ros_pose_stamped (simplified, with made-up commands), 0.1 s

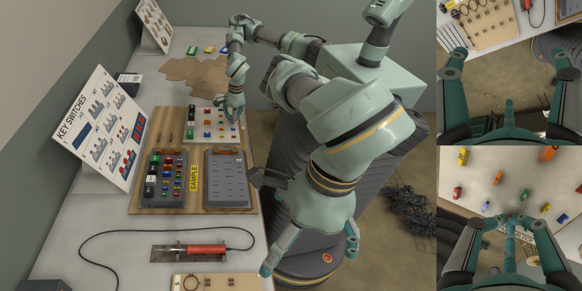R 345 -246 46, 0 0 -100, -18 -98 0, 0, tips 0 -10 145, 5 5 144, -5 5 144. L 430 437 354, 0 0 -100, 0 -100 0, 142, tips 0 82 147, 71 -41 147, -71 -41 147. Base. Camera 617 605 754, -17 -69 -70, -98 21 4
right_pose: {position: {x: 0.3451, y: -0.2458, z: 0.0461}, orientation: {x: -0.996, y: 0.092, z: -0.001, w: 0.000}}
right_gripper: {position: 0.0000}
right_thumb: {thumb_x: 0.0000, thumb_y: -0.0095, thumb_z: 0.1447}
right_index: {index_x: 0.0051, index_y: 0.0051, index_z: 0.1440}
right_middle: {middle_x: -0.0045, middle_y: 0.0051, middle_z: 0.1444}
left_pose: {position: {x: 0.4304, y: 0.4372, z: 0.3536}, orientation: {x: -1.000, y: 0.000, z: 0.001, w: 0.001}}
left_gripper: {position: 0.1421}
left_thumb: {thumb_x: 0.0000, thumb_y: 0.0820, thumb_z: 0.1466}
left_index: {index_x: 0.0711, index_y: -0.0410, index_z: 0.1465}
left_middle: {middle_x: -0.0711, middle_y: -0.0410, middle_z: 0.1465}
base: {forward: 0.0000, left: 0.0000, turn_left: 0.000}

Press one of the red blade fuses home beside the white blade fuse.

right_pose: {position: {x: 0.3470, y: -0.2352, z: 0.0747}, orientation: {x: -0.996, y: 0.092, z: -0.001, w: 0.001}}
right_gripper: {position: 0.0492}
right_thumb: {thumb_x: 0.0000, thumb_y: 0.0245, thumb_z: 0.1167}
right_index: {index_x: -0.0314, index_y: -0.0180, index_z: 0.0986}
right_middle: {middle_x: 0.0330, middle_y: -0.0190, middle_z: 0.0979}
left_pose: {position: {x: 0.4303, y: 0.4373, z: 0.3537}, orientation: {x: -1.000, y: 0.000, z: 0.001, w: 0.000}}
base: {forward: 0.0000, left: 0.0001, turn_left: 0.000}
